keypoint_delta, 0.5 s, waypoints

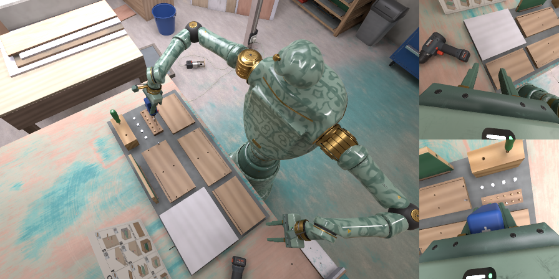R -265 969 659, -29 94 -19, -55 0 83, 42. L 270 937 75, -64 77 2, 3 -1 100, 45. Base. Camera 1183, 3 89 45, 100 -4 0

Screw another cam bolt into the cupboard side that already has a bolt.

R500502500494501508505501491 L499500500 B500500500
